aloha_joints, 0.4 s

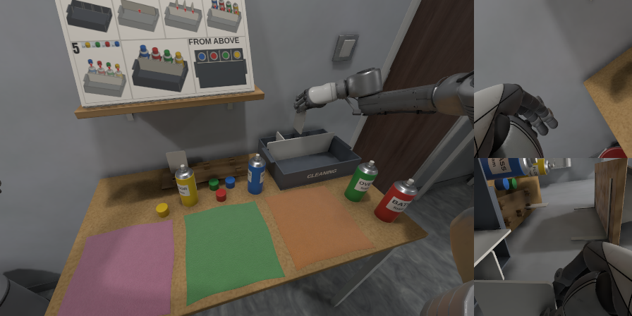R joints 93 76 -125 64 22 52 20, 781 -462 222, 75 11 -66, -4 99 13, 0, tips 17 41 133, 26 55 135, 9 57 136, -11 51 131. L joints 106 105 -92 123 -100 71 -131, 489 396 249, -3 14 -99, -99 -15 1, 69, tips 12 -8 134, 25 -93 135, 6 -93 135, -11 -94 131. Torso joints 604. Base. Head -15 38. Camera 138 -23 545, 76 -20 -62, -26 -97 0
[1.857, 1.833, -1.609, 2.153, -1.753, 1.247, -2.288, 0.66, 0.012, -0.008, 0.134, 0.025, -0.093, 0.135, 0.006, -0.093, 0.135, -0.011, -0.094, 0.131, 1.625, 1.328, -2.174, 1.116, 0.383, 0.904, 0.343, 0.00, 0.017, 0.041, 0.133, 0.026, 0.055, 0.135, 0.009, 0.057, 0.136, -0.011, 0.051, 0.131, 0.604, 0.000, 0.000, 0.000, -0.262, 0.663]

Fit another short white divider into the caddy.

[1.857, 1.834, -1.609, 2.154, -1.752, 1.247, -2.289, 0.67, 0.012, -0.008, 0.134, 0.025, -0.093, 0.135, 0.006, -0.093, 0.135, -0.011, -0.094, 0.131, 1.595, 1.307, -2.171, 1.060, 0.397, 0.942, 0.332, 0.00, 0.022, 0.073, 0.117, 0.020, 0.035, 0.125, 0.005, 0.040, 0.125, -0.011, 0.052, 0.131, 0.604, 0.000, 0.000, 0.000, -0.262, 0.663]
